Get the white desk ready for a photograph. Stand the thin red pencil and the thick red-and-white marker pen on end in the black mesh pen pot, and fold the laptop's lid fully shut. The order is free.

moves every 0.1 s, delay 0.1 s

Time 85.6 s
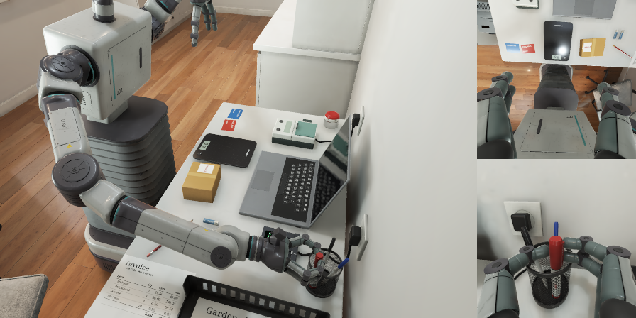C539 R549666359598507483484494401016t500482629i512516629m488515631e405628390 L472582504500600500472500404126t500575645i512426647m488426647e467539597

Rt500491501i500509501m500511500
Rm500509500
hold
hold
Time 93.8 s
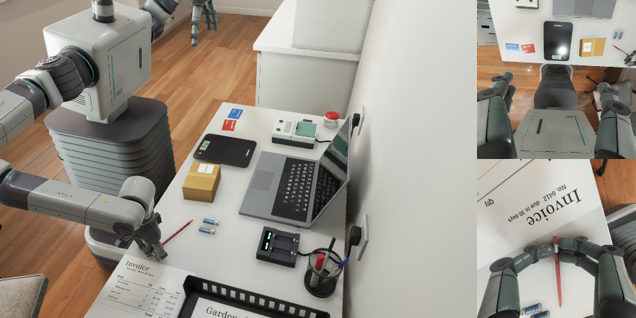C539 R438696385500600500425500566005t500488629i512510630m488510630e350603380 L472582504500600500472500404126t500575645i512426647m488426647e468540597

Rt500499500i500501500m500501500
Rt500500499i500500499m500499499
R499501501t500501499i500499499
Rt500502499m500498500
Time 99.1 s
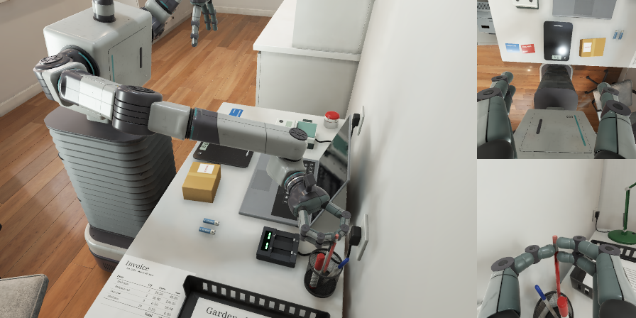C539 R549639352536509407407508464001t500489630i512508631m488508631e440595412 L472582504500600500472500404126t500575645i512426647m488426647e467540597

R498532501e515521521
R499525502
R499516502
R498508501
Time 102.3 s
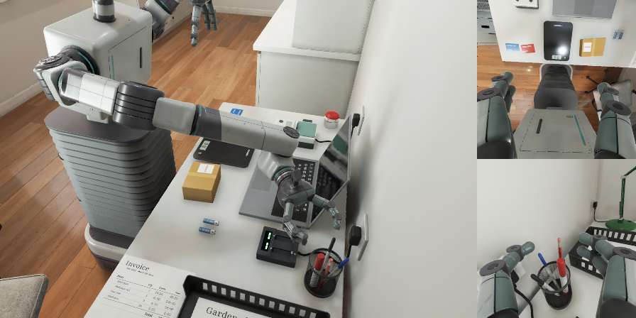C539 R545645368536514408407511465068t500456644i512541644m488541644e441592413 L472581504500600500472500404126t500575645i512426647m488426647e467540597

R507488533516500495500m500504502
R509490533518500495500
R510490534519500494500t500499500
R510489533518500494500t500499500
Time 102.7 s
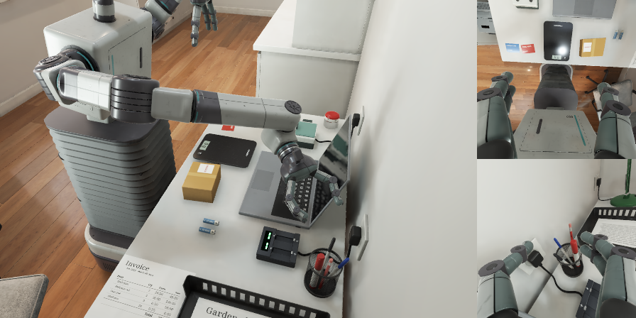C539 R548641382538533414408525469074t500455645i512545646m488546647e439587412 L472582504500600500472500404126t500575645i512426647m488426647e467540597

R510490533518500494500
R509491533518499494500
R509491533519499494500
R509491533519500495500
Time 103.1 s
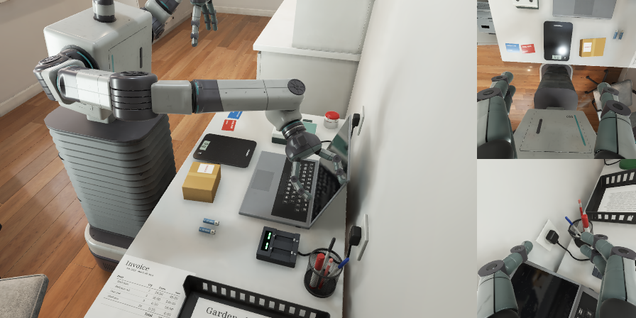C539 R553638396542551425411540478075t500454645i512545646m488546647e440585413 L472582504500600500472500404126t500575645i512426647m488426647e467540597

R510492533518500495500
R511492535518499494500
R510493535518499494500
R510494536519500494500
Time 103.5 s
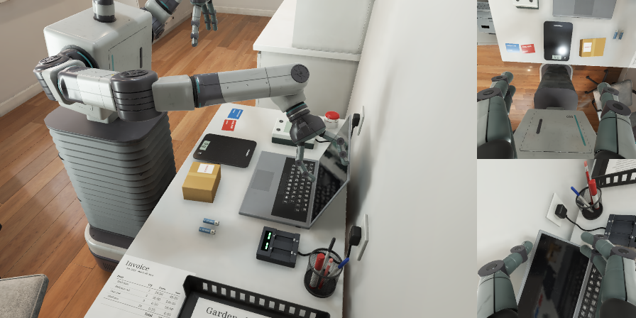C539 R557636411547566442415552490075t500454645i512545646m488546647e441586414 L472582504500600500472500404126t500575645i512426647m488426647e467540597

R510495536519500494500
R510495536518499494500
R511495537518499494500
R511496536518500495500
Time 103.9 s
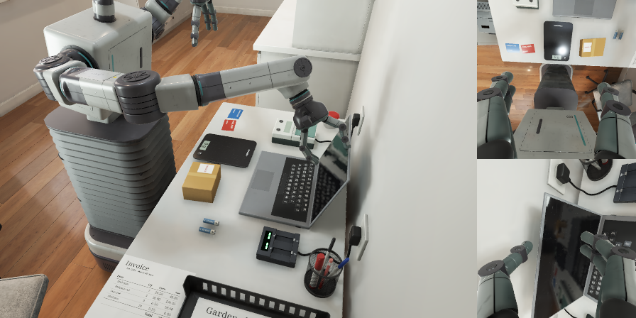C539 R562635427553576461419559505075t500453645i512545646m488546647e442588416 L472581504500600500472500404126t500575645i512426647m488426647e467540597

R513497532517500495500
R515501527515499495500
R518506516511499496500
R520510507506500497500
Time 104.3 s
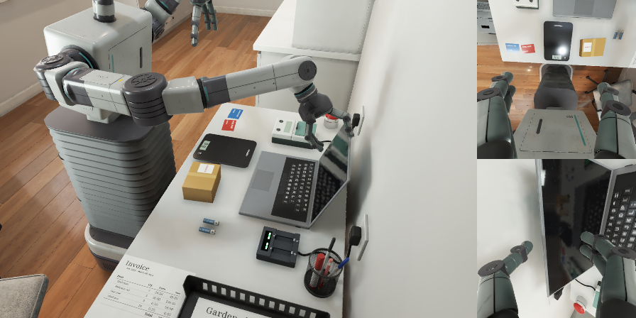C539 R569635440558579480423561519075t500453645i512545646m488546647e445591420 L472581504500600500472500404126t500575645i512426647m488426647e467540597

R516510501502500499500
R510507499
R504503499
R500499500500500499500
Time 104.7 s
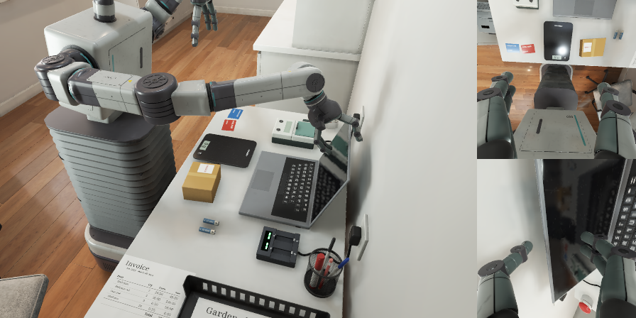C539 R576639440559579483424561521075t500453645i512545646m488546647e449595427 L472582504500600500472500404126t500575645i512426647m488426647e467540597

hold
hold
R498499500
hold
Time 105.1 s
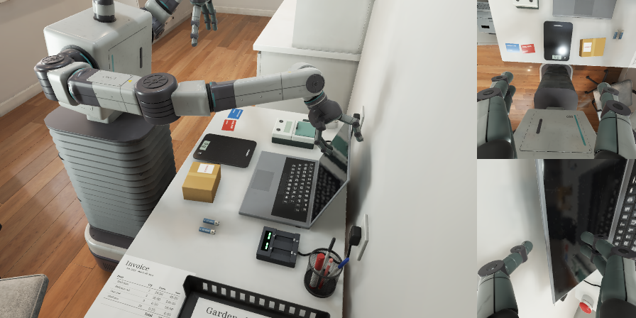C539 R576639440559579483424562522075t500453645i512545646m488546647e449595427 L472581504500600500472500404126t500575645i512426647m488426647e467540597

R498501501
R498504501
R497511501
R496517502
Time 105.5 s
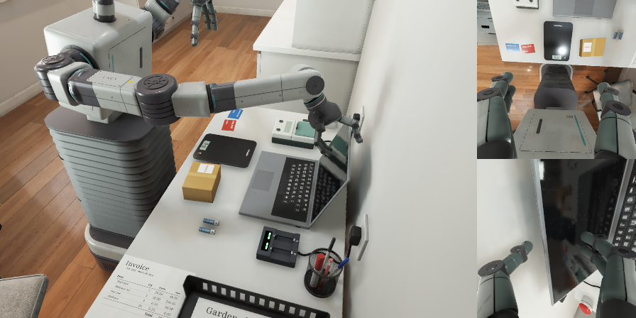C539 R576641440559579483424562521075t500453645i512545646m488546647e449596427 L472581504500600500472500404126t500575645i512426647m488426647e467540597

R492519504501500501500
R486512506501500503500
R477503507501500505500
R467497510502500508500
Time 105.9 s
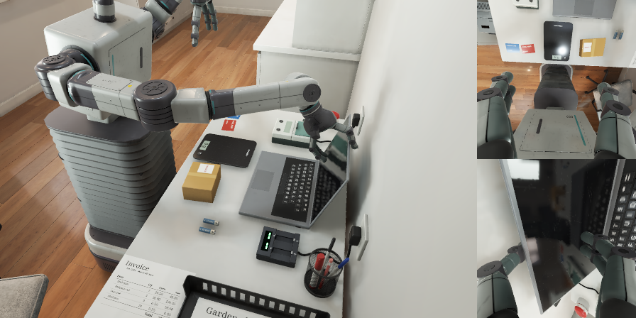C539 R572647442557580484423560522081t500447645i512545646m488546647e448598425 L472582504500600500472500404126t500575645i512426647m488426647e467540597

R459494512503500511500t500509501
R456494513504500514500t500512501
R454496514505500516500t500513501e494493490
R453499515505500517500t500514501
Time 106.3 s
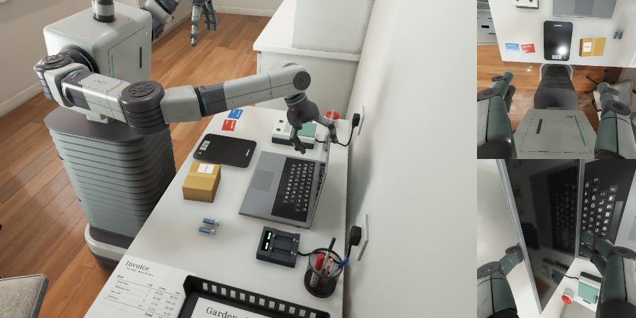C539 R555644447545588487415547525081t500447645i512545646m488546647e443595417 L472581504500600500472500404126t500575645i512426647m488426647e467540597

R453502514505500517500t500511501
R452503515505500517500
R452508514504500517500
R455513513504500515500t500503500
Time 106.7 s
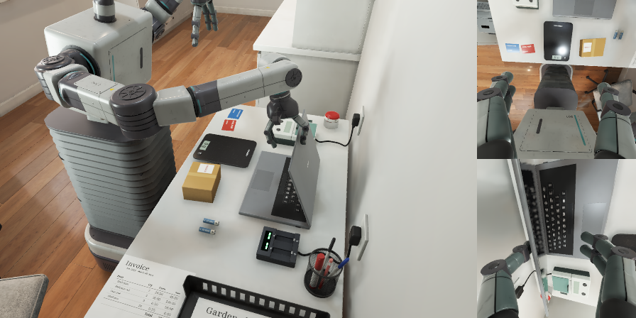C539 R536646453523597494407524527071t500457646i512545646m488546647e440594411 L472582504500600500472500404126t500575645i512426647m488426647e467540597

R457521513504500514500t500502500
R461527512504500512500t500501500
R465532511503500510500t500500499
R469535509503500509500t500499499
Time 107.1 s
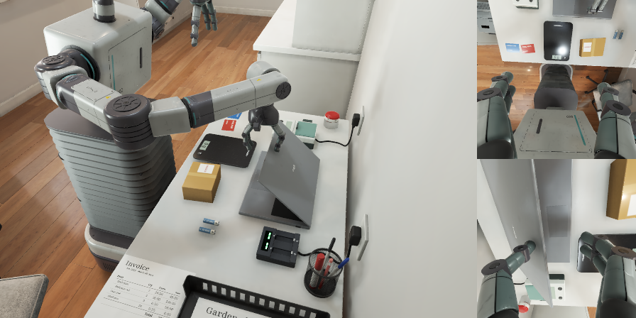C539 R517656458504600499404504528071t500458646i512545646m488546647e436599407 L472581504500600500472500404126t500575645i512426647m488426647e467540597

R475536508502500508500t500498499
R480535506502500507500
R485532505502500506500t500498500
R490526503502500505500
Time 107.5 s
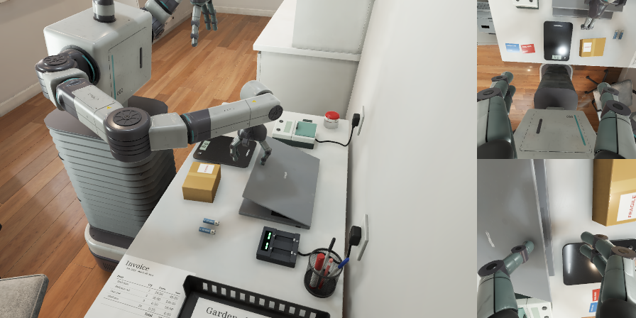C539 R507672460493600502404493528073t500455645i512545646m488546647e434607405 L472581504500600500472500404126t500575645i512426647m488426647e467540597

R493519502501500504500
R495513502501500503500t500499501
R497509501501500502500
R498507501
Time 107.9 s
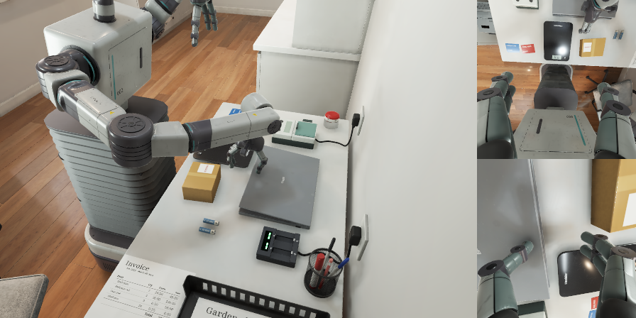C539 R505680461488599504405487528075t500454646i512545646m488546647e434611406 L472581504500600500472500404126t500575645i512426647m488426647e467540597

R499506501500500501500
R499505501
R500504500
R500504500t500500499
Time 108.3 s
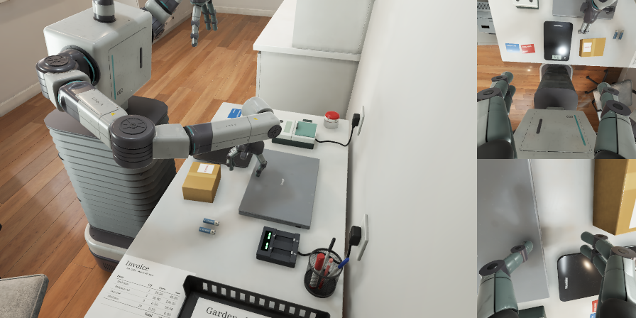C539 R505683461486599504405486527075t500453646i512545646m488546647e435613407 L472581504500600500472500404126t500575645i512426647m488426647e467540597

R499503501
R498502501
Rt500499500
hold
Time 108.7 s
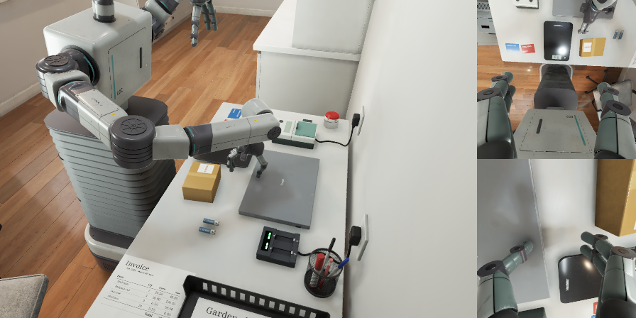C539 R505684461487599504405486528075t500453645i512545646m488546647e435613407 L472581504500600500472500404126t500575645i512426647m488426647e467540597

hold
R499496500t500501501i500499501m500499500
R499489500i500499500
R499475501
R498464501t500501500m500499500
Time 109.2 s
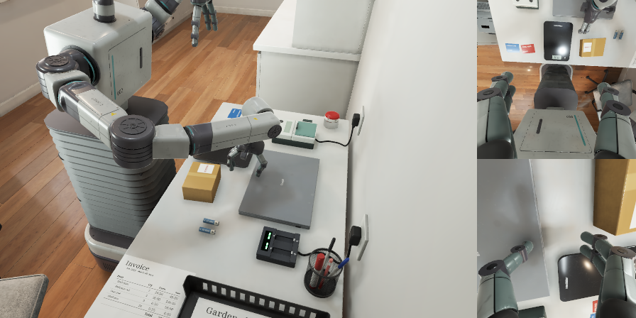C539 R505681461486599504405486528074t500454646i512545647m488545647e435613407 L472582504500600500472500404126t500575645i512426647m488426647e468540597

R493459503
R487457504
R479462506e493483491
R474467508
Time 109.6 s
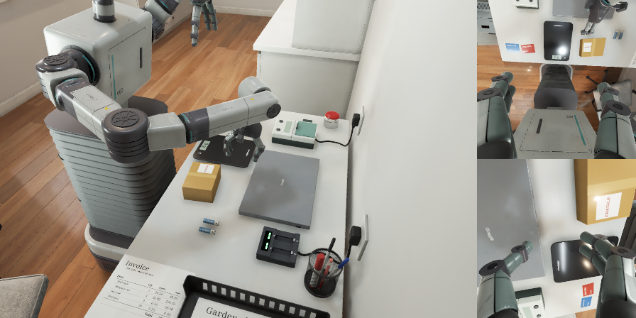C539 R501665462487599504405486528073t500455646i512544646m488545647e434607404 L472581504500600500472500404126t500575645i512426647m488426647e467540597

R477477507
R484485505
R492492503
hold
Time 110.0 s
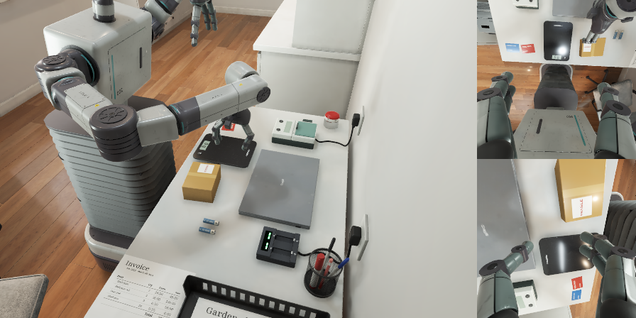C539 R493656465487599504405486527073t500455646i512544646m488545647e430602400 L472581504500600500472500404126t500575645i512426647m488426647e467540597

hold
hold
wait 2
R500500500
hold
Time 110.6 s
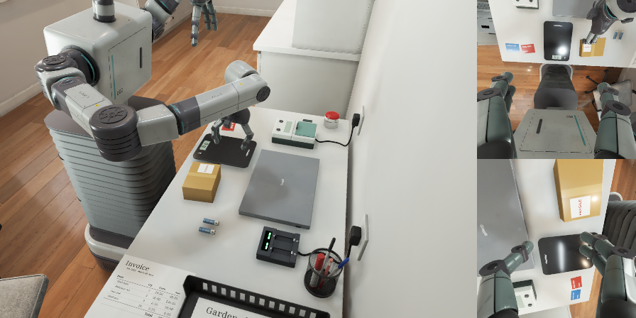C539 R493656465486599504405486528073t500455646i512544646m488545647e430602400 L472581504500600500472500404126t500575645i512426647m488426647e467540597

hold
hold
hold
hold
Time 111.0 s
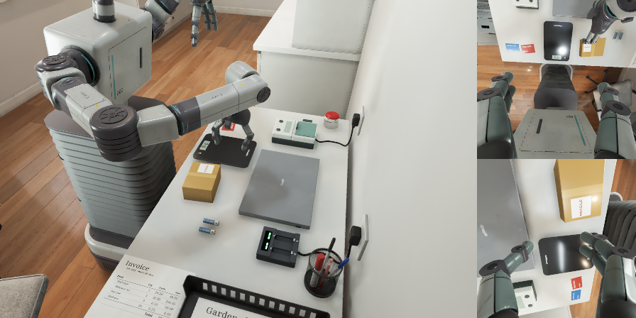C539 R493656464486599504405486528073t500455646i512544646m488545647e430602400 L472582504500600500472500404126t500575645i512426647m488426647e467540597

hold
hold
hold
hold
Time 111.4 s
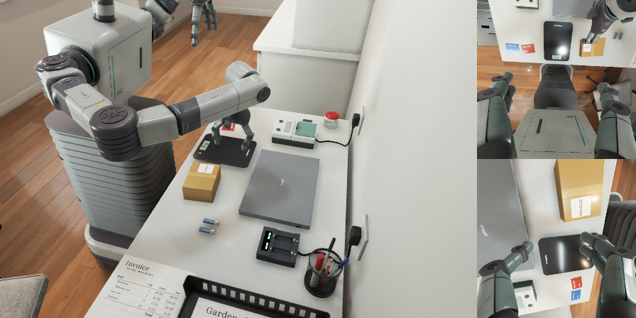C539 R493656464486599504405486527073t500455646i512544646m488545647e430602400 L472581504500600500472500404126t500575645i512426647m488426647e467540597

hold
hold
hold
hold
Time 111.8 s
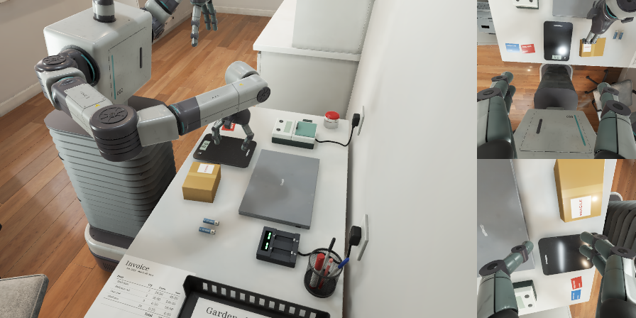C539 R493656464486599504405486527073t500455646i512544646m488545647e430602400 L472581504500600500472500404126t500575645i512426647m488426647e467540597

done
